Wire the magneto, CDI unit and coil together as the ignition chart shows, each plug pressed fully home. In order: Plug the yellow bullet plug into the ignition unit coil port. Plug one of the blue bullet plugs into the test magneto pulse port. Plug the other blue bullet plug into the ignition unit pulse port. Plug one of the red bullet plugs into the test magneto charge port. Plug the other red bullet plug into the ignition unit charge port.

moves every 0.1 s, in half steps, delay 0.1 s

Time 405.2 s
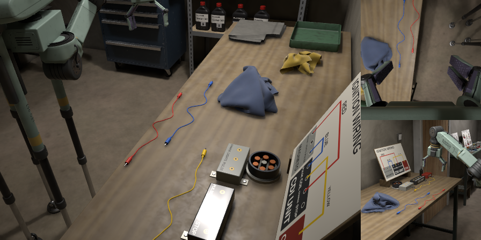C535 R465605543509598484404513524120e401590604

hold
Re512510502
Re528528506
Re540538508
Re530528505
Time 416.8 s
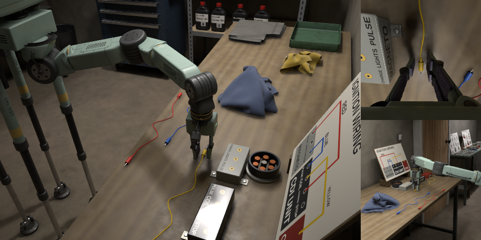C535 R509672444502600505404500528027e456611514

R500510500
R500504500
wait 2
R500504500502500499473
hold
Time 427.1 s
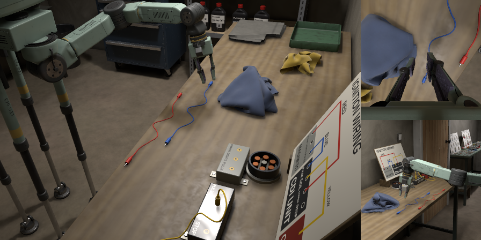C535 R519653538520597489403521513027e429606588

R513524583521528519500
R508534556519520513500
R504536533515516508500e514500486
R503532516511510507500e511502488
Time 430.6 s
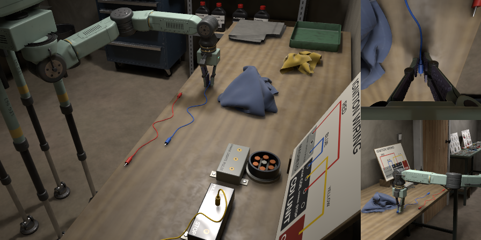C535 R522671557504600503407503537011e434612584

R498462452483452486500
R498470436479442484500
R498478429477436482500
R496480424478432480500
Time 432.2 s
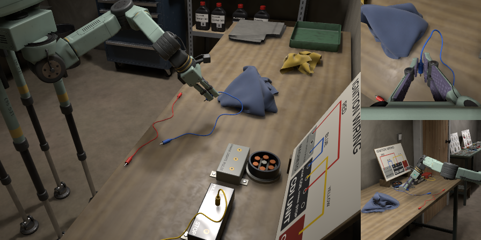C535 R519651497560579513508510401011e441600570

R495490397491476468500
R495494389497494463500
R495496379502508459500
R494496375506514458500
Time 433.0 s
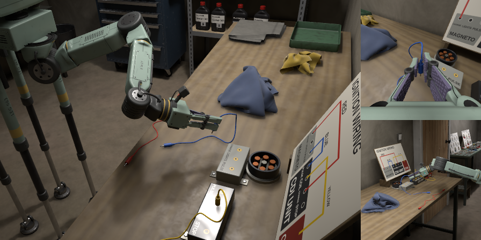C535 R517648447592537514517495402011e454601526

R501504392506516464500e491518400
R510514419505512472500e495532426
R522524442504510481500
R532530470504506489500
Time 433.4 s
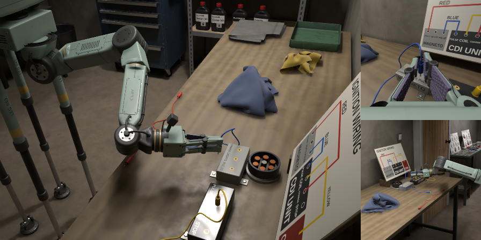C535 R517648426599513506506497400011e452606504

R535532489
R530528501
R521520503
R512510505
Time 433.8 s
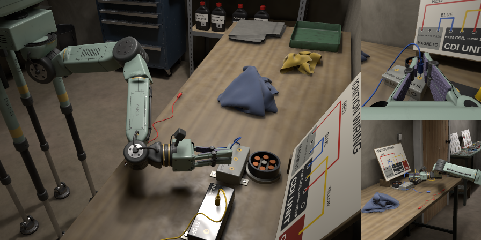C535 R524655420600505503503498400011e453613499

R505504503
R504502502
hold
R500502500
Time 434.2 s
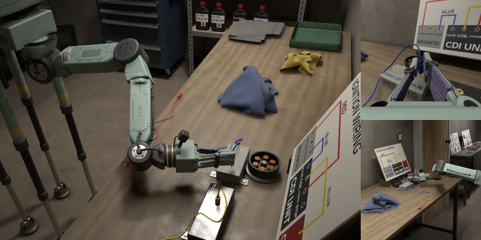C535 R526656420600505503503498400011e453614500

hold
hold
R500502500
R497506500
R497510500
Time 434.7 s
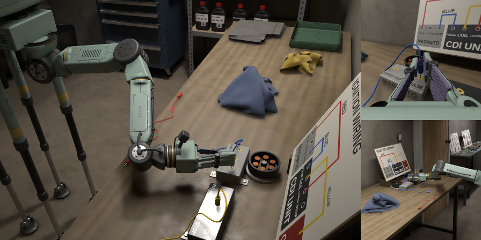C535 R526657420600506503503498400011e453614499

R500512500
R500512500
R500514500
R500514500
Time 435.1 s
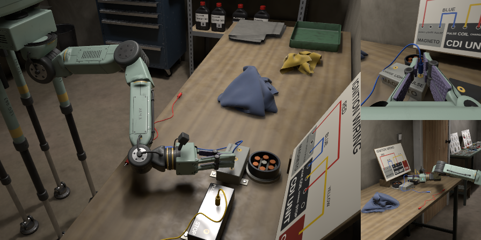C535 R525658420600504503503498400011e453615499

hold
R497508500
hold
hold
R499514498
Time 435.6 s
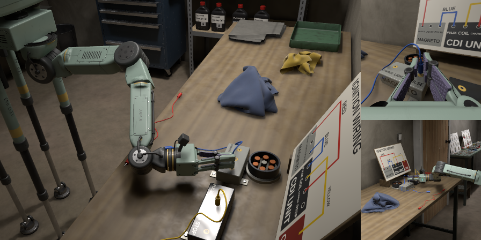C535 R526659420600504503503498400011e453616499

R499522498
R497524500
R497530500
hold
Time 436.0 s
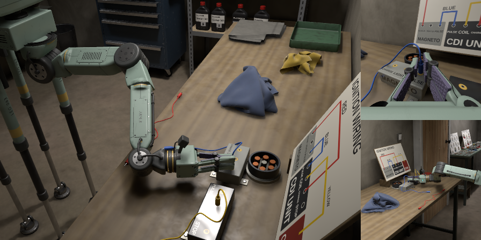C535 R525660420600503503503498400011e453617498

hold
R500512500
R500506500
R499500498
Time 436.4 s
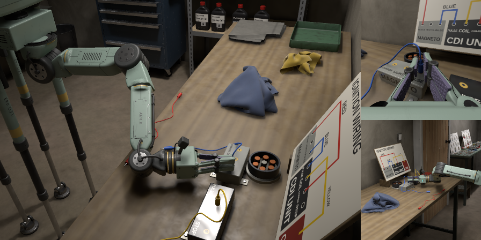C535 R526661420600504503503498400011e453618498

R497496500
R497494500
hold
hold
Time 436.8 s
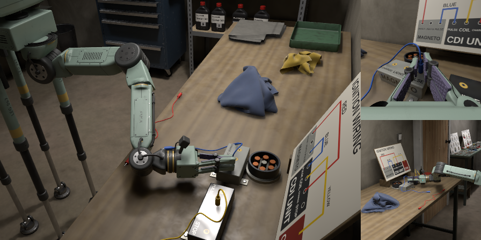C535 R526661420600506503503498400011e453617499

R497498500500500500516
R497500500
R490498501
R482496500
R467488501500500503500e497476505
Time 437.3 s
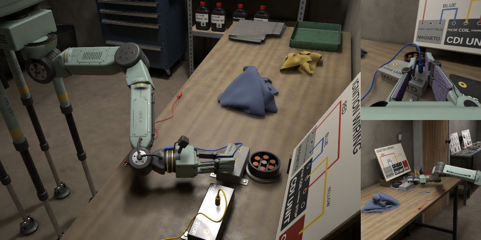C535 R525661420600506503503498400024e453617499

R453480506499500508500
R445474518498498523500
R443476532500498537500
R446482548498498554500
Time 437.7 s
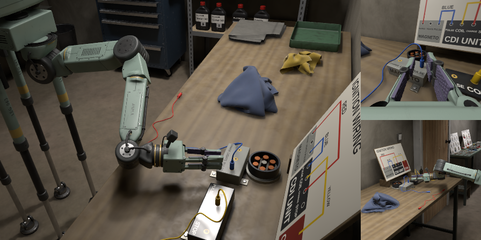C535 R515657422599514503503498400027e453611502

R453490556497498565500
R457496560497498571500
R456498563498498575500
R455496564496498576500
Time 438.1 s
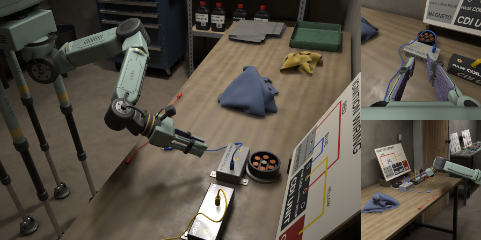C535 R505655432587550503504498400027e454602520

R455496564496498576500
R456498566496498576500
R457500560497500574500
R461508553497500568500
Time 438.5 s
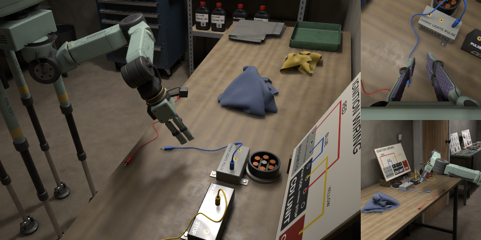C535 R494654447542591502506499400027e454604535

R470520539498498554500
R478532527499498540500
R487536516499500527500
R495530507500500516500
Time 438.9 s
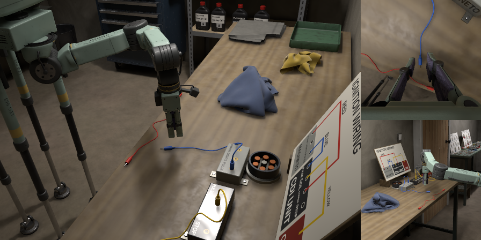C535 R487658456502600500507499400027e455611540

R498520501
R499512498
hold
hold
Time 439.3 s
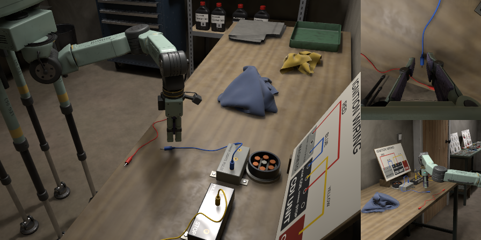C535 R486662457495600500507500400027e456615540

hold
R499510498
R496520495
R493530495500500503500
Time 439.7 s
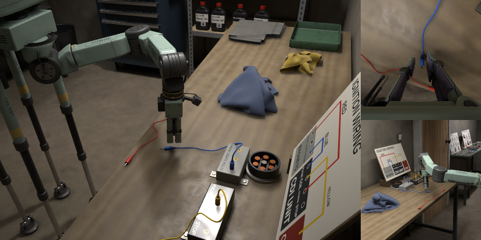C535 R486664457495600500507500400027e456615540

R493536495
R496536495
R499530498
R498522501
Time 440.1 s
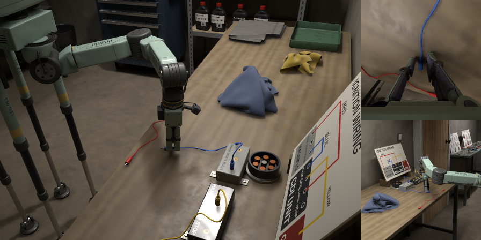C535 R485671456494600500507500400027e456619540

R498514501
R500508500
hold
hold
R500502500500500500473
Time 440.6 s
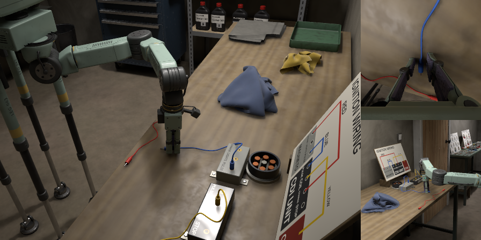C535 R485674456494600499507500400027e456620540

hold
hold
hold
hold
